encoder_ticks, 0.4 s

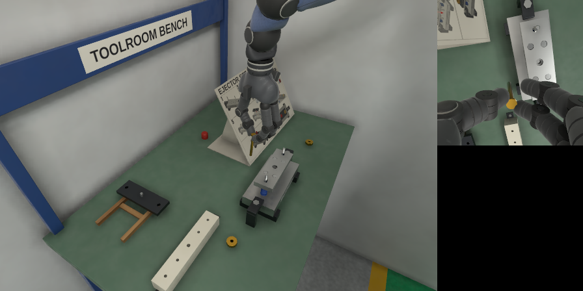R joints 134 37 -128 109 -71 29 -18, 726 -250 224, -1 0 -100, -99 11 1, 9, tips 0 -12 175, 15 22 178, -15 15 177. Torso joints 633. Base. Camera 419 266 655, 51 -59 -63, -77 -64 -1
3569,2468,588,3291,1244,2377,1842,9,0,-12,175,15,22,178,-15,15,177,633,0,0,2048

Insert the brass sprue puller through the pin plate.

3594,2527,582,3365,1231,2372,1853,0,0,-7,172,15,23,178,-15,8,174,633,0,0,2048
